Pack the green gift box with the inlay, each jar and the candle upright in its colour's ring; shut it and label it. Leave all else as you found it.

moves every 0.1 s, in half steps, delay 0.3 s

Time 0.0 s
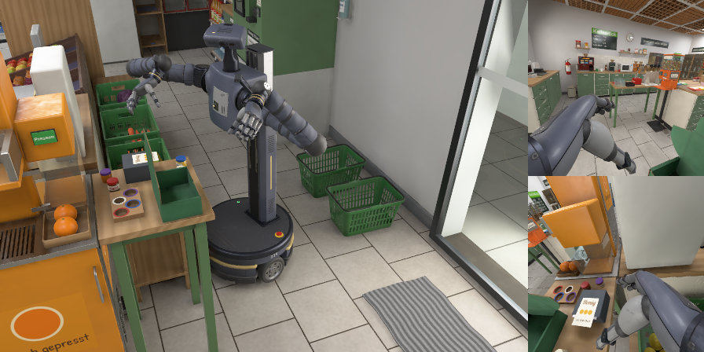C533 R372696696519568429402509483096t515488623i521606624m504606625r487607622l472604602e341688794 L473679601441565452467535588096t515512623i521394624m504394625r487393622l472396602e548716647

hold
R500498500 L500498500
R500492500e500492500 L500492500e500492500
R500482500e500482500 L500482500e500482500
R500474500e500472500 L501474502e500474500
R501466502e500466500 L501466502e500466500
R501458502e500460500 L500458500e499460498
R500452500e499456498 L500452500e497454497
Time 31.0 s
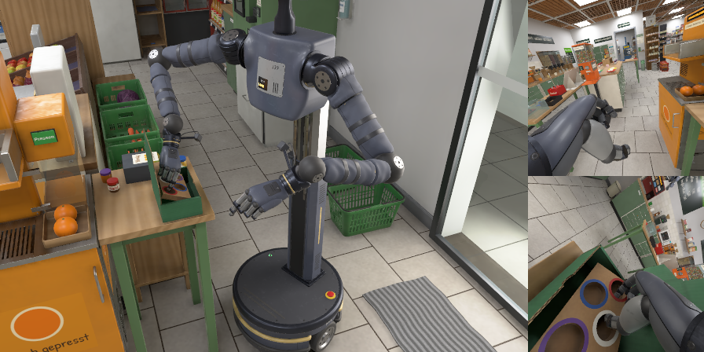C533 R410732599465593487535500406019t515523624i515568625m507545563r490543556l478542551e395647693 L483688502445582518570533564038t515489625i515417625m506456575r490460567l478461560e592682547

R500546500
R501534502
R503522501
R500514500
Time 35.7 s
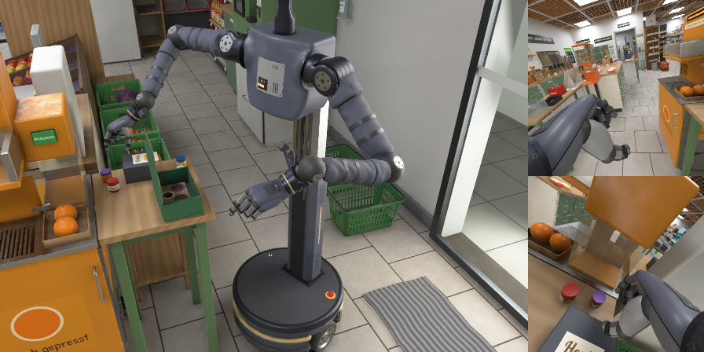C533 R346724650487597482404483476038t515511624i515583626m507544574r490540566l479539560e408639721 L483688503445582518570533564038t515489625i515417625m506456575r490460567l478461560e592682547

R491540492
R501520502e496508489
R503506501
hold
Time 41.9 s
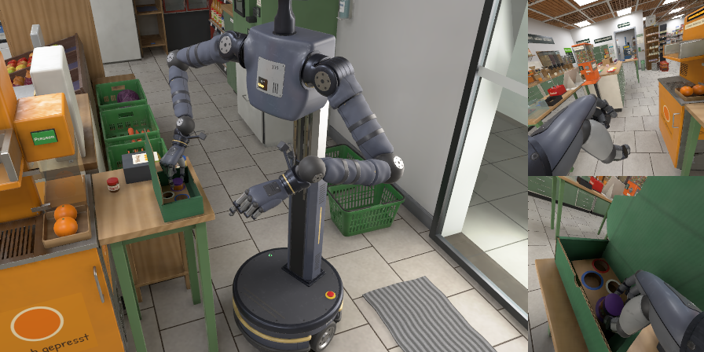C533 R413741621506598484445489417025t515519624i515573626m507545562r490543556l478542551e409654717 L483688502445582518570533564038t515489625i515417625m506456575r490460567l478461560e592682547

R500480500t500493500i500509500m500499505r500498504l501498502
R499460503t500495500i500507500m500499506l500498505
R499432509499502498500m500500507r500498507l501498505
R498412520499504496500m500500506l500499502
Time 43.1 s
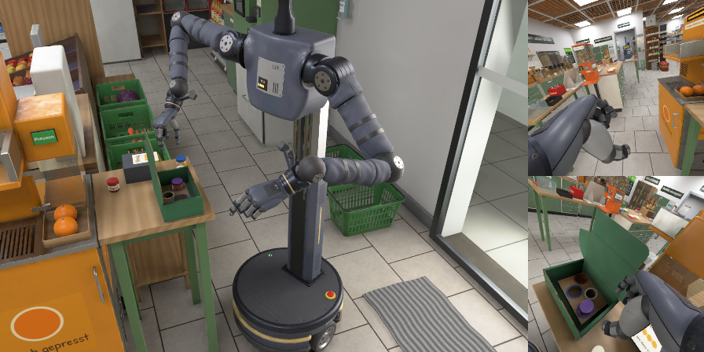C533 R404702639517595475430493429038t515511624i515583626m507544574r490540566l479539559e418613732 L483688502445582518570533564038t515489625i515417625m506456575r490460567l478461560e592682547

R402466536493526485500
R396478528491526486500
R391494521491528486500
R392506517492532488500
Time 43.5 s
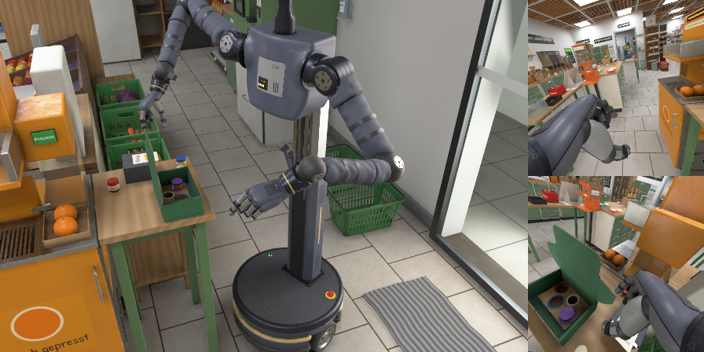C533 R385692648522591465417498444038t515511624i515583626m507544574r490540566l479539560e423596730 L483688503445582518570533564038t515489625i515417625m506456575r490460567l478461560e592682547

R396524509491534490500
R403540498491534492500
R418560483490536495500
R437576468491536497500
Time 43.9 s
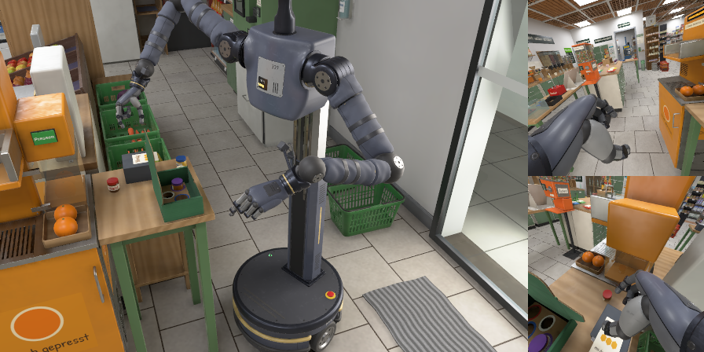C533 R365693650521587456408502461038t515511624i515583626m507544574r490540566l479539560e415596723 L483688502445582518570533564038t515489625i515417625m506456575r490460567l478461560e592682547

R461582458491532499500
R478580459492528502500
R489580449493524504500
R500584435493522504500
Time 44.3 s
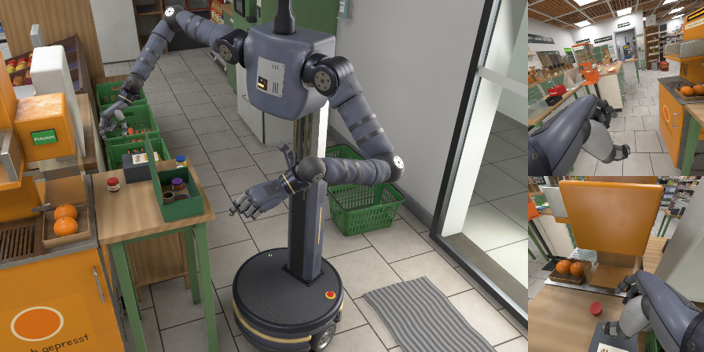C533 R351708644512583445401504484038t515511624i515583626m507544574r490540566l479539560e410621725 L483688502445582518570533564038t515489625i515417625m506456575r490460567l478461560e592682547

R507586430495518504500
R508586434497514503500
R507572451497510503500
R505552477
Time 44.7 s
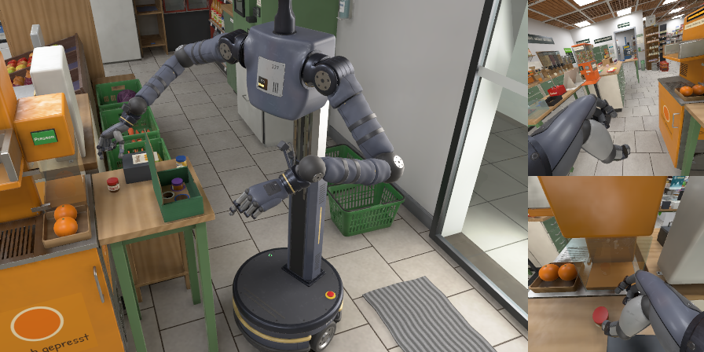C533 R349725633501580440400502500038t515511624i515583626m507544574r490540566l479539560e418660723 L483688503445582518570533563038t515489625i515417625m506456575r490460567l478461560e592682547

R503528495
R502512499
hold
hold
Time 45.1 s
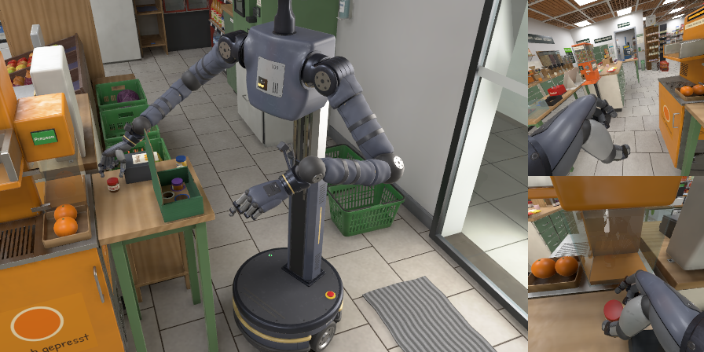C533 R350737627498579439400501505038t515511624i515583626m507544574r490540566l479539560e422674715 L483688502445582518570533564038t515489625i515417625m506456575r490460567l478461560e592682547

R500500500t500501500
R500512500t500509500i500491500
R498524501t500512500i500488500
R498524501t500511500i500488500
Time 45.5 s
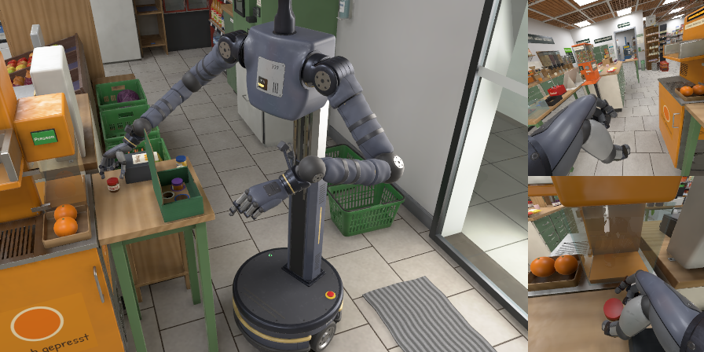C533 R350737626498579439400501505037t515511624i515583626m507544574r490540566l479539560e423675715 L483688502445582518570533564038t515489625i515417625m506456575r490460567l478461560e592682547

R498516501t500505500i500499500
R500512500t500503499i501494498m500500499r500500499l500500499
Rt500510498i501488497m500500497r500500497l500500497
Rt501515497i502483496l501500497
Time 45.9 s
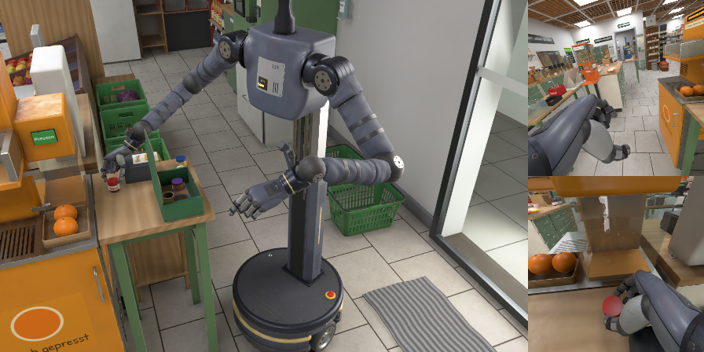C533 R349741627498579439400500505025t515519625i515574626m507544574r490540566l479539560e423677713 L483688502445582518570533564038t515489625i515417625m506456575r490460567l478461560e592682547

R500498500m500500497r500500497
R500482500t501517496i502483496m500500497r500500497l501501498
R499460498m500500497l501501498
R494428496500504500500m500500497r500500497l500500498
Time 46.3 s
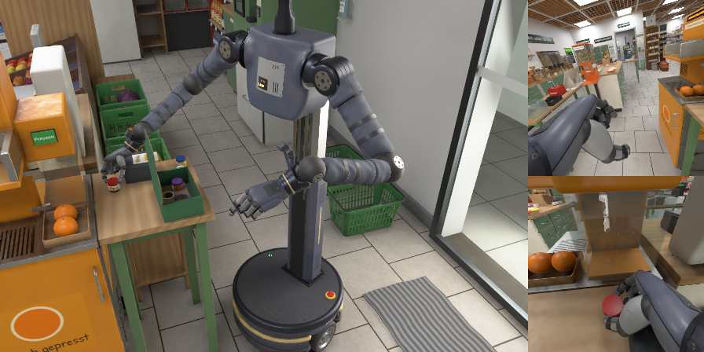C533 R349742626498579439400501505023t516520624i515572625m507544571r490540563l479539557e423677713 L483688502445582518570533564038t515489625i515417625m506456575r490460567l478461560e592682547

R495406497500510500500m500500497l500500498
R514404518500512500500m500500497r500501497l500500498
R537414543500512500500e512444561
R555430560500512500500m500500497r499501498l500501498e526438573
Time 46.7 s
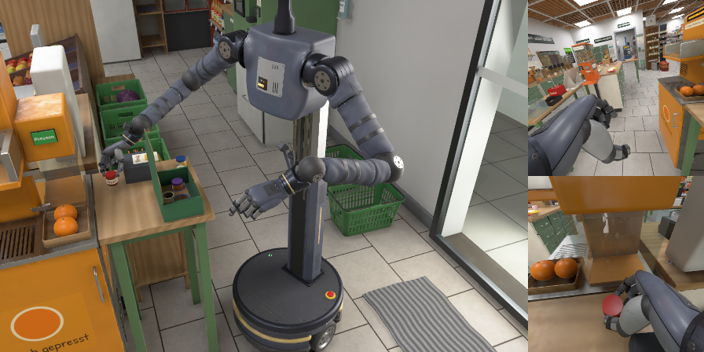C533 R349726626495579439400501509023t515520624i515572625m507544566r490540559l479540554e422672717 L483688502445582518570533564038t515489625i515417625m506456575r490460567l478461560e592682547

R568444566500512500500e541444573
R577458567500510500500
R584468563500510500500m500501499r500501499l500501499
R592478556500510500500e599504552
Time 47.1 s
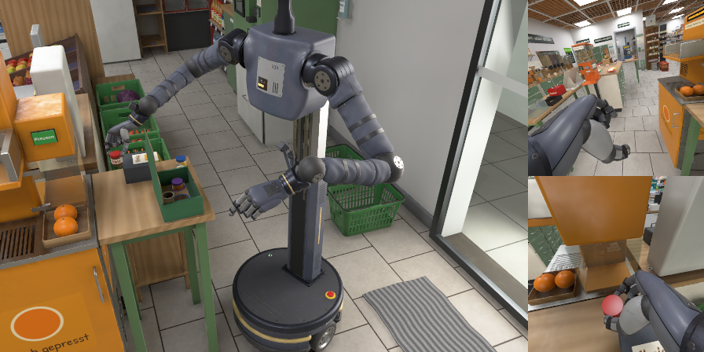C533 R359713637490580440402500517023t515520624i515572625m507544563r490541557l479541552e427661731 L483688503445582518570533563038t515489625i515417625m506456575r490460567l478461560e592682547

R598488548500510500500e606512541
R602500523500510500500e597528521
R603512493500512500500e584548500
R594522459500510500500e556570473
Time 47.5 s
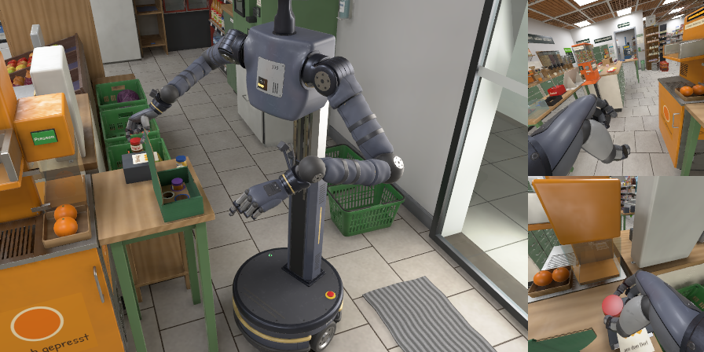C533 R378708649485580441403500525023t515520624i515572625m507545562r490542556l478542551e447660742 L483688502445582518570533564038t515489625i515417625m506456575r490460567l478461560e592682547

R579526432499508498500e532588450
R562528414499506498500e516600427
R549528406500506500500e511600412
R541528400500504500500e511594399
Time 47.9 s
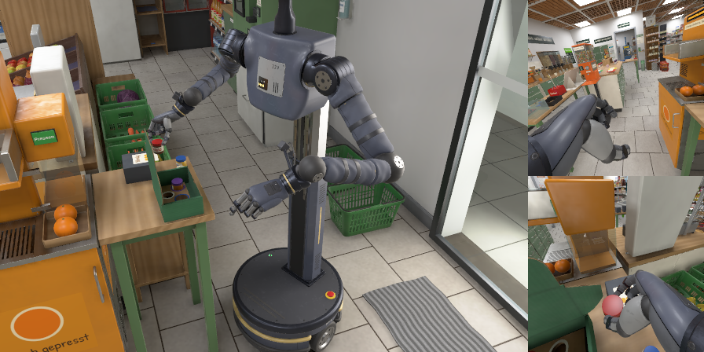C533 R397712642481580443405500532023t515520624i515572625m507545562r490542556l478542551e460674737 L483688503445582518570533564038t515489625i515417625m506456575r490460567l478461560e592682547

R536526398500504500500e513584393
R531524395e512572391
R526524394499502498500e512558389
R524524395499502498500e512548389
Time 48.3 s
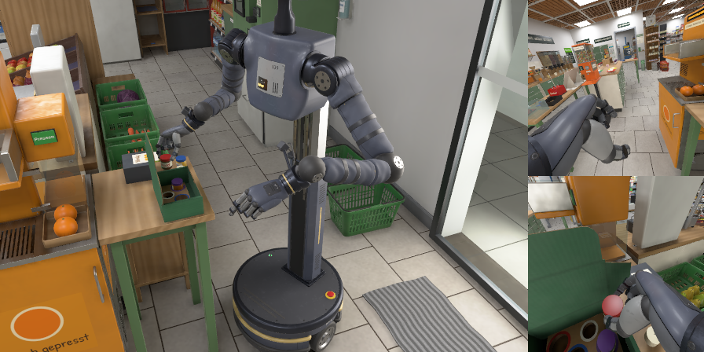C533 R406718621478579443407500536023t515520624i515572625m507545562r490542556l478542551e463695716 L483688502446582518570533564038t515489625i515417625m506456575r490460567l478461560e592682547

R521524398e510536396
R516534415500502500500e509524419
R512546439e496510449
R507548470e489502480
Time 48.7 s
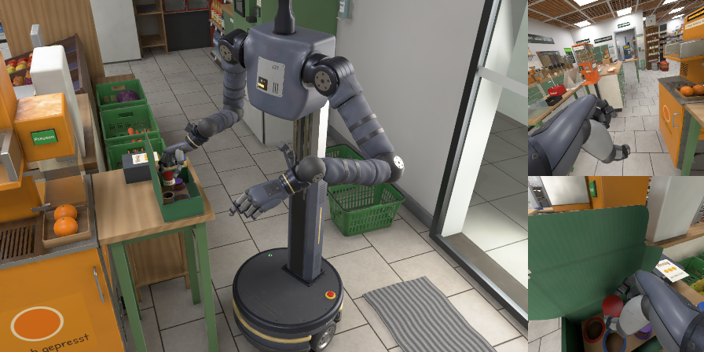C533 R411723599478580444407500537023t515520624i515572625m507545562r490542556l478542551e465705692 L483688502445582518570533564038t515489625i515417625m506456575r490460567l478461560e592682547

R501538491
R499520503
hold
R501500502
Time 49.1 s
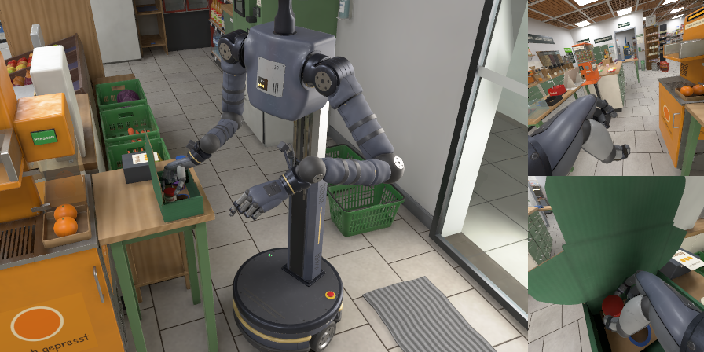C533 R413732590477580444408500538023t515520624i515572625m507545562r490542556l478542551e464707686 L483688502445582518570533564038t515489625i515417625m506456575r490460567l478461560e592682547

hold
R500502500
R498510501
R499520503t500517497r500501499
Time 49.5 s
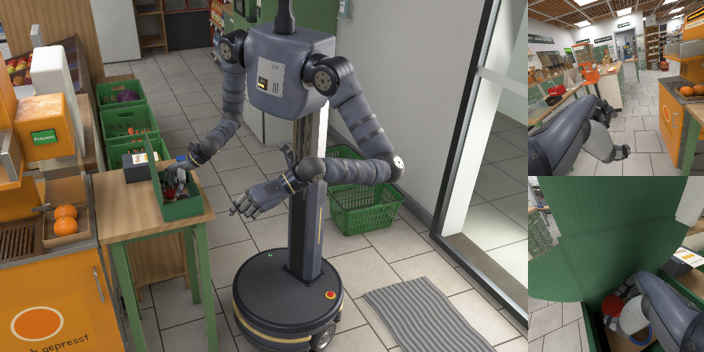C533 R413733590477580444408500538023t515520624i515572625m507545562r490542556l478542551e464707686 L483688502445582518570533564038t515489625i515417625m506456575r490460567l478461560e592682547

R501528502
R500528500
R500522500
R500514500
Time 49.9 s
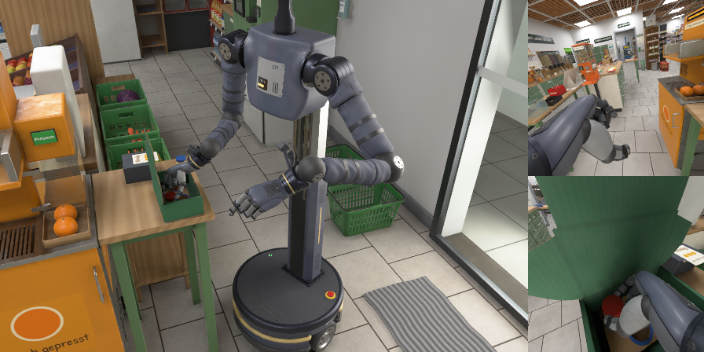C533 R413737591477580444408500538024t514520624i515572625m507545562r490543556l478542551e465707686 L483688502445582518570533564038t515489625i515417625m506456575r490460567l478461560e592682547

R501508502
hold
hold
hold
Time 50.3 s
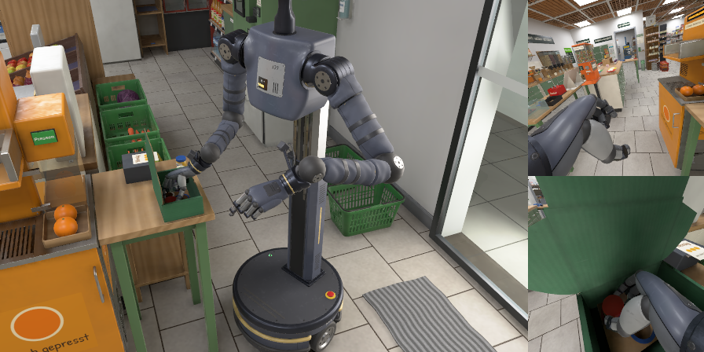C533 R413740590477579444408500538023t514520624i515572625m507545562r490543555l478542551e465707686 L483688502445582518570533564038t515489625i515417625m506456575r490460567l478461560e592682547

Rt501509499i501492499
R500504500t499500500i500499500
Rt500498500i500501500
R500500500t500497500i500502500
Rt500497500i500503500
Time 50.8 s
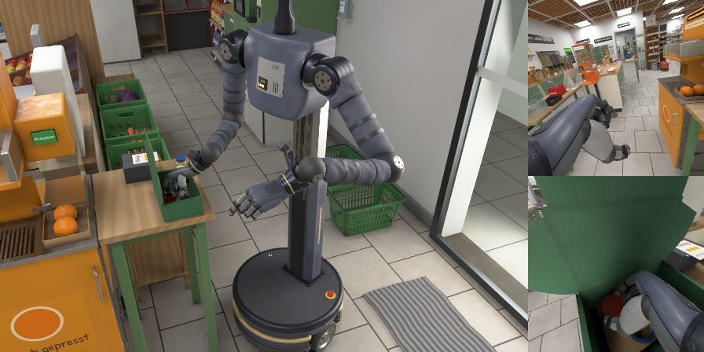C533 R413741591477579444408500538025t515520624i515573625m507545562r490543555l478542551e465706687 L483688502445582518570533564038t515489625i515417625m506456575r490460567l478461560e592682547

R499494498t500493500i500508500m500499503r500499502l500499501
R500480500m500499507r500498506l501497503
R500462500i500505500m500498507r500499504l501498505e491500499
R502444499503496501500i500502500m500500506r500497504e486500496
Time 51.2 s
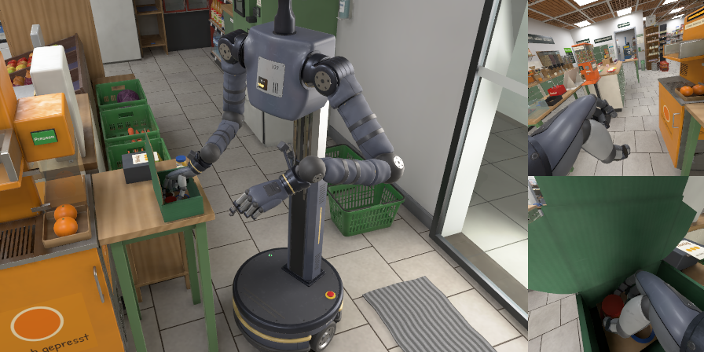C533 R413740591477580444408500538031t515515624i515577625m507545563r490543556l478541551e465707686 L483688502445582518570533564038t515489625i515417625m506456575r490460567l478461560e592682547

R503434497507492502500m500500505r500499505l500500502e483500493
R508452498514484504500l500501503e477498495
R511476496520476504500r500501503e469496502
R510490499523472505500r500500502l500500502
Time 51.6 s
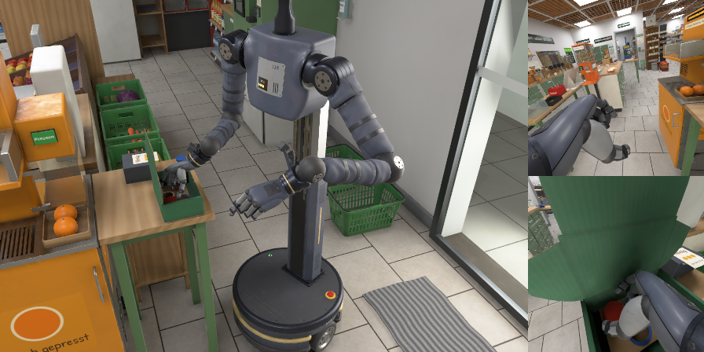C533 R413730590478581445407499536037t515511624i515582625m507543572r490539562l479539556e463707686 L483688502445582518570533564038t515489625i515417625m506456575r490460567l478461560e592682547

R508492499523470505500m499500501r500500501l500500501
R509492503523468505500
R510490505520468504500l501500501
R509490508520468504500
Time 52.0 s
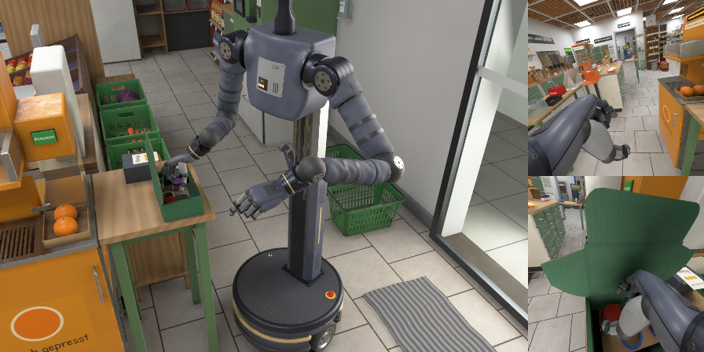C533 R416726590485588455402491516037t515511624i515582625m506543574r490540566l478540558e457705686 L483688502445582518570533564038t515489625i515417625m506456575r490460567l478461560e592682547

R507492508520468504500l500499501
R506494511518468505500e456480519
R504494511518468505500
R502494514518466505500
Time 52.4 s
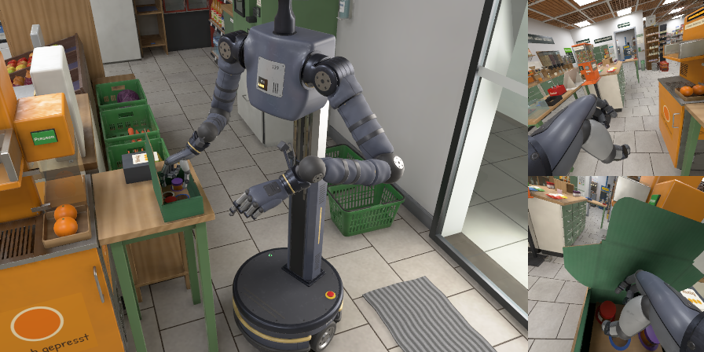C533 R418725592491594466401488491037t515511624i515582625m506543574r490540566l479539559e449703690 L483688502445582518570533564038t515489625i515417625m506456575r490460567l478461560e592682547

R502494514516466503500
R502496514516466503500
R503498516516466503500
R501498516514466504500
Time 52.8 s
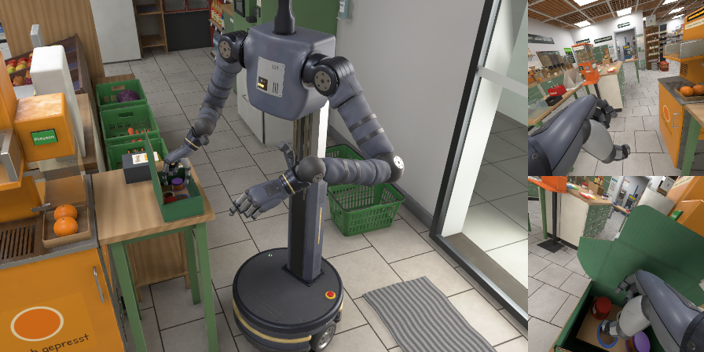C533 R419723595495597477407487465037t515511624i515582625m506543574r490540566l478539560e440698694 L483688502445582518570533564038t515489625i515417625m506456575r490460567l478461560e592682547

R501498515514464504500
R501500515514464504500
R499502515513466506500
R497502516511466507500e460458526
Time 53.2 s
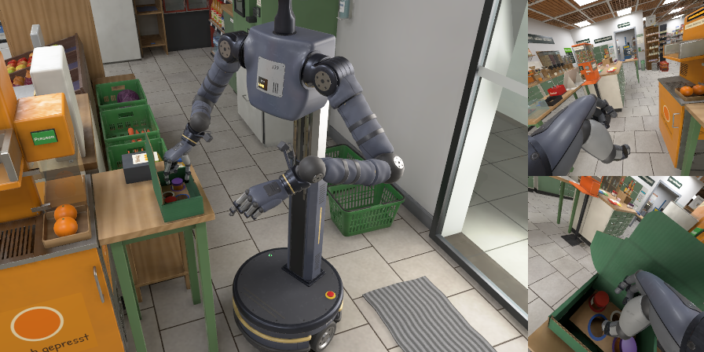C533 R419723599497599487420490441037t515511624i515582625m506543574r490540566l478539560e432692699 L483688502445582518570533564038t515489625i515417625m506456575r490460567l478461560e592682547

R497502518510464505500e459456524
R497504518510464505500e464458525
R495504516509464508500
R495502516509464508500
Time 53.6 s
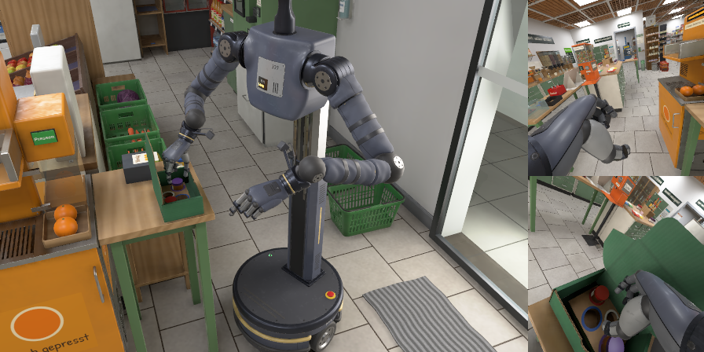C533 R419724603495600495438493422037t515511624i515582625m506543574r490540566l478539560e424684704 L483688502445582518570533564038t515489625i515417625m506456575r490460567l478461560e592682547

R493502517509464508500
R492500520507464508500
R490500520506464511500
R488496521506464511500
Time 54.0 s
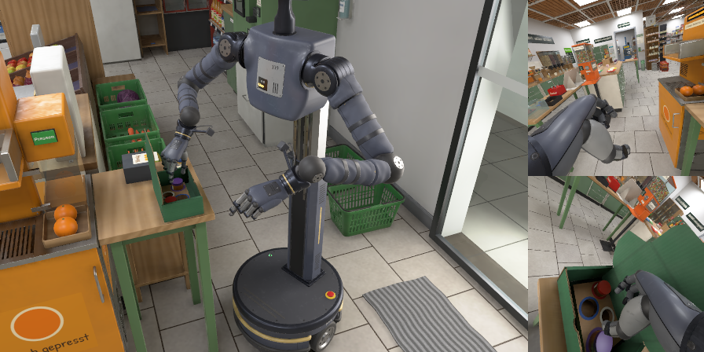C533 R417724606490599500461496408037t515511624i515582625m506543574r490540566l478539560e417675709 L483688502445582518570533564038t515489625i515417625m506456575r490460567l478461560e592682547

R489496523506466511500
R487494525504468511500
R487492523504468511500
R489492518503476509500
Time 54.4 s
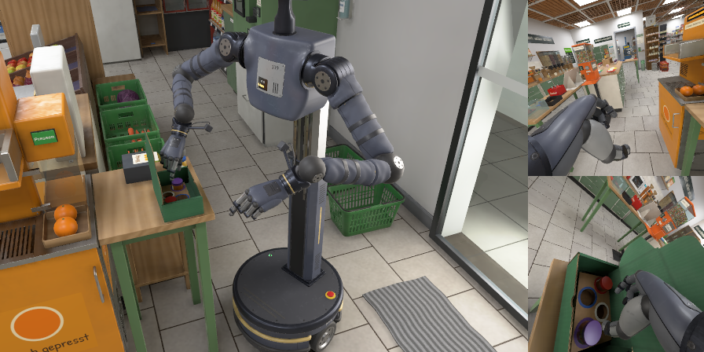C533 R415724611482598500487498401037t515511624i515582625m506543574r490540566l478539560e413665713 L483688502445582518570533564038t515489625i515417625m506456575r490460567l478461560e592682547

R492494513502486506500
R496496508501492502500
hold
hold
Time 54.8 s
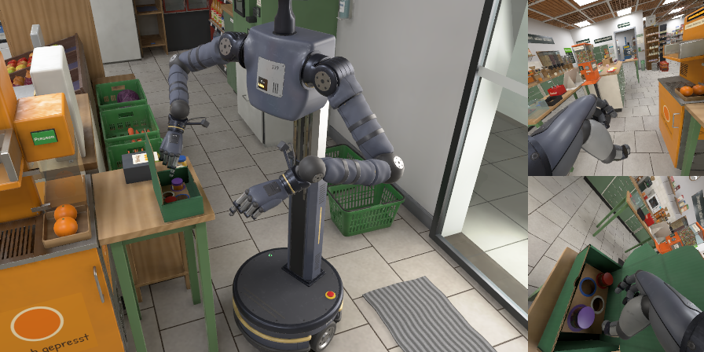C533 R412722615475597499505500400037t515511624i515582625m506543574r490540566l478539560e411657717 L483688502445582518570533564038t515489625i515417625m506456575r490460567l478461560e592682547

hold
B500500496
B500500485
B500500469
L496500501 B500500454
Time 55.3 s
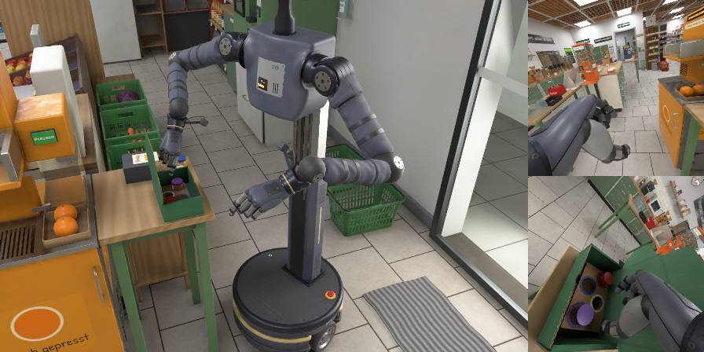C533 R412722615475597498506500400037t515511624i515582625m506543574r490540566l478539560e411656717 L483688502445582518570533564038t515489625i515417625m506456575r490460567l478461560e592682547

R499502503500502500500 B500500442
R499502504 L497498503 B500500433
L499498503 B500500428
R501498502 B500500428
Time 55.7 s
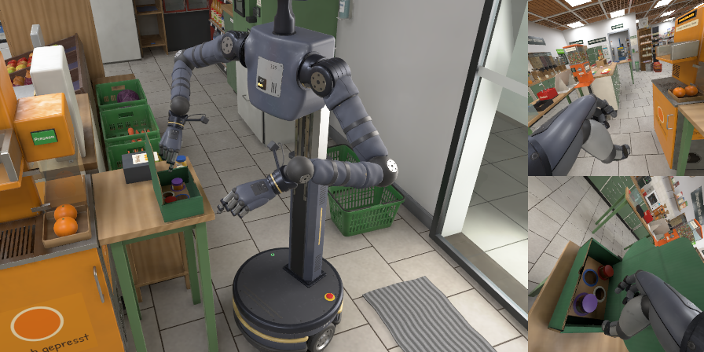C533 R410722626475597501496500400037t515511624i515582625m506543574r490540566l478539560e420656731 L469688507447582523576533556038t515489625i515417625m506456575r490460567l478461560e579682539

B500500432
B500500440
B500500450
R499500498 B500500464
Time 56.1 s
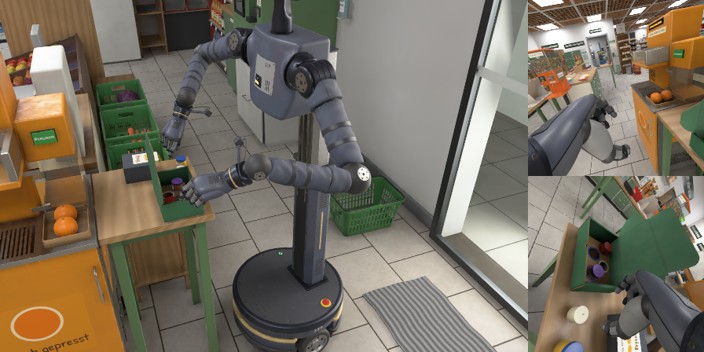C533 R409722651475597506475500403037t515511624i515582625m506543574r490540566l478539560e441656751 L441688522454582534586533539038t515489625i515417625m506456575r490460567l478461560e556682530

L503500497 B500500479
hold
R501500496
L501500497
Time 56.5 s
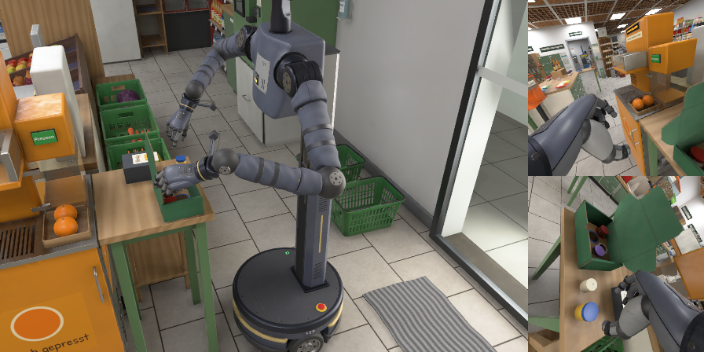C533 R411722668477597509461500408037t515511624i515582625m506543574r490540566l478539560e454656759 L425688535459582540591533527038t515489625i515417625m506456575r490460567l478461560e543682527

hold
hold
hold
R492510496499500498500
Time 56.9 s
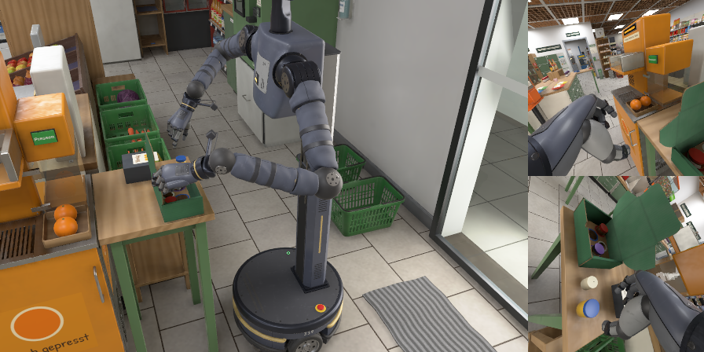C533 R411722667477597510461500408037t515511624i515582625m506543574r490540566l478539560e454657759 L425688535459582540591533527038t515489625i515417625m506456575r490460567l478461560e543682527

R485522492501500496500
R479538492500500494500
R480548498500500494500
R502544506501500502500
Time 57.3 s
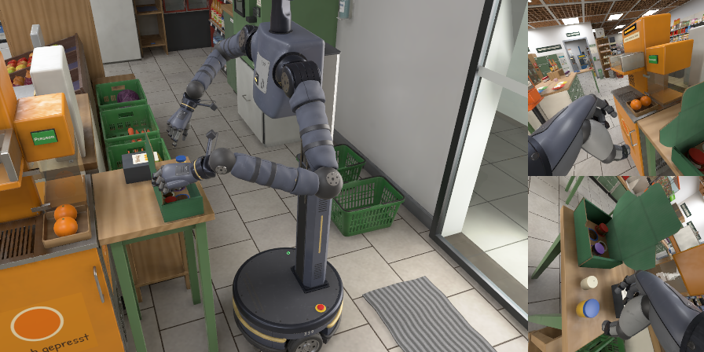C533 R410724666477597510461500408037t515511624i515582625m506543574r490540566l478539560e453659758 L426688535459582540591533527038t515489625i515417625m506456575r490460567l478461560e543682527

R523534513501500508500
R524528509499500509500
R512524504
R502516499
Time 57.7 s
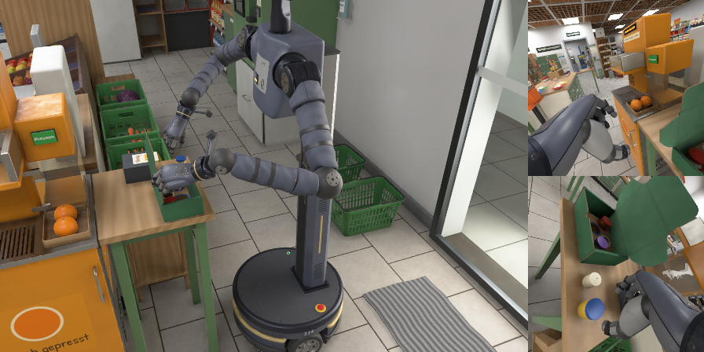C533 R409733667478597510462501408037t515511624i515582625m506543574r490540566l478539560e454662757 L425688535459582540591533527038t515489625i515417625m506456575r490460567l478461560e543682527

hold
hold
hold
hold
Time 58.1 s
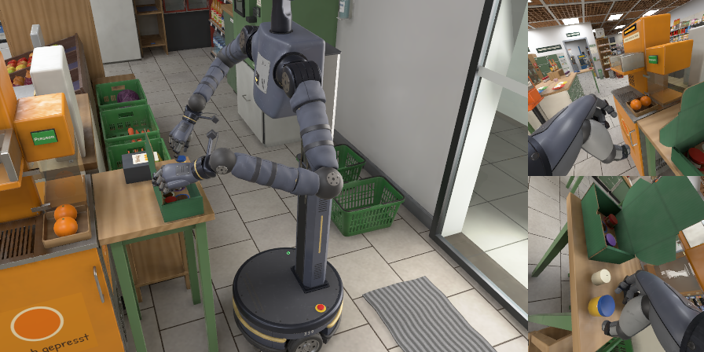C533 R410737667476597510461500408037t515511624i515582625m506543574r490540566l478539560e456664757 L425688535459582540591533527038t515489625i515417625m506456575r490460567l478461560e543682527

hold
R500514500t500508500i500492500
R500526500t500512500i500488500
R500526500t500511500i500488500
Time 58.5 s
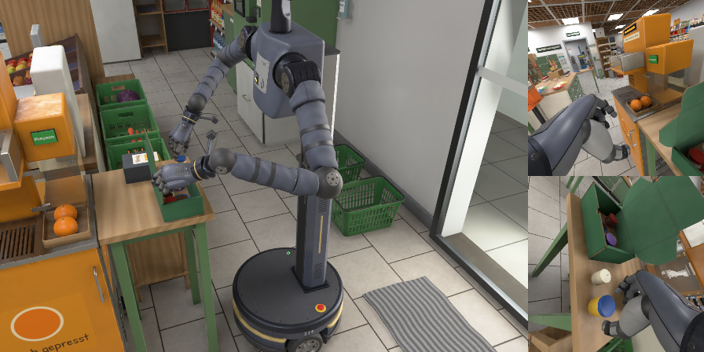C533 R410737667476597510461500408037t515511624i515582625m506543574r490540566l478539560e456664757 L425688535459582540591533527038t515489625i515417625m506456575r490460567l478461560e543682527

R500518500t500509500i500495500
R503512501t501502499
R501508502t501508498i501490498m501500497r500500498l501501498
Rt502514497i502483496r500500497
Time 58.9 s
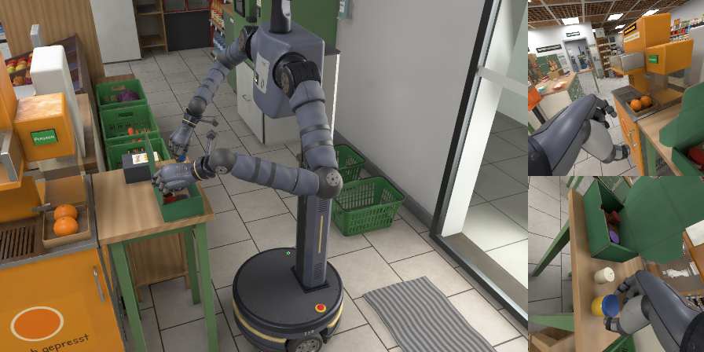C533 R410741667476597510461500408024t514520625i515574626m506543574r490540566l478539560e457667755 L425688535459582540591533527038t515489625i515417625m506456575r490460567l478461560e543682527

R500498500i502483496m500500497r500500497l501501497
R500482500t502517497i502482496m500500497r500500497
R497464497500498500500m500500497r500500497l500500498
R481444481500492500500m500500497r500500497l500500498
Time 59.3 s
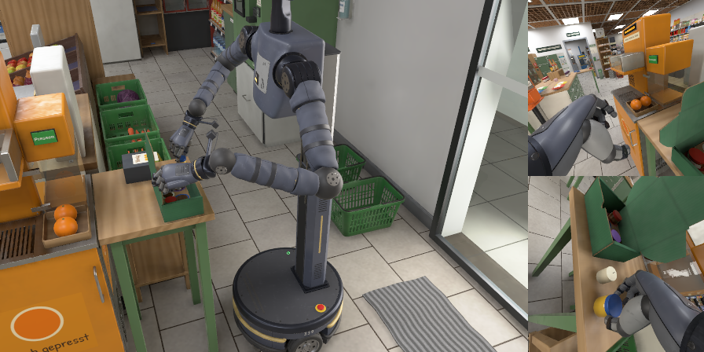C533 R410742667476597510461500408023t514520624i515573625m507543571r490540564l479540558e457667755 L425688535459582540591533527038t515489625i515417625m506456575r490460567l478461560e543682527

R468432460500488500500m500500497r500500497l500500498
R464428442500484500500
R472432427500480500500m500500497r500501497l500501498
R485442416500478500500
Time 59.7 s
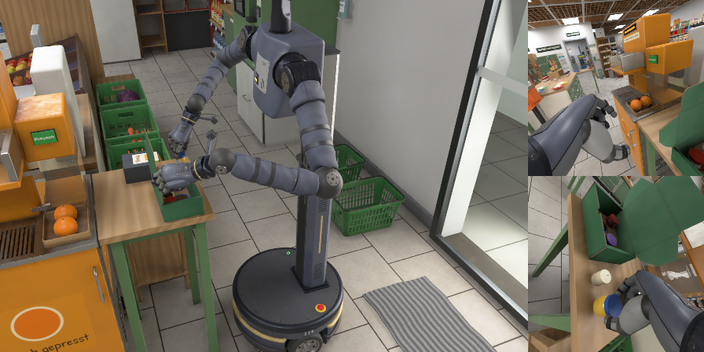C533 R408734665476597509465500406023t515520624i515572625m506543568r490540560l479540555e452664755 L426687535459582540591533527038t515489625i515417625m506456575r490460567l478461560e543682527

R498448412500478500500
R512458410500480500500m500501498r499501499l500501498
R524468406500480500500
R534478405500480500500
